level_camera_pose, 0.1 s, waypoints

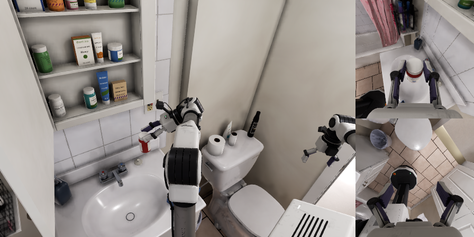R 659 673 636, 0 100 0, 98 0 -18, 96. L -86 579 656, -83 53 -18, -21 0 98, 40. Camera 1867, 4 60 80, 100 -7 0
R665668409500600500598500482096 L478645414417553482479500598040

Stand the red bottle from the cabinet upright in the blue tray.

L485650414418553478474500597031
